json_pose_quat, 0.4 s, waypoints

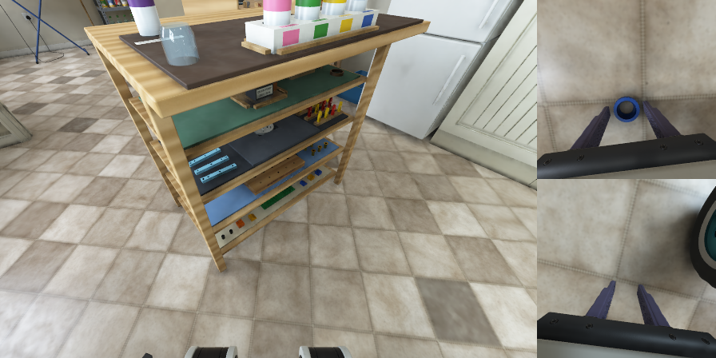R 60 -353 43, 0 0 -100, 0 100 0, 50. L 110 356 22, -1 0 -100, 0 -100 0, 76. Base. Head 0 46. Camera 151 0 993, 70 0 -72, 0 -100 0
{"right": {"position": [0.060, -0.353, 0.043], "rotation": [0.001, 0.000, 1.000, 0.000], "gripper": 0.050}, "left": {"position": [0.110, 0.356, 0.022], "rotation": [0.001, -1.000, 0.001, 0.004], "gripper": 0.076}, "base": [0.000, 0.000, 0.000], "head": [-0.001, 0.801]}

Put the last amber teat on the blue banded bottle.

{"right": {"position": [0.061, -0.353, 0.043], "rotation": [0.005, 0.000, 1.000, 0.000]}, "left": {"position": [0.109, 0.357, 0.017], "rotation": [0.002, -1.000, 0.001, -0.002], "gripper": 0.040}, "head": [-0.001, 0.805]}
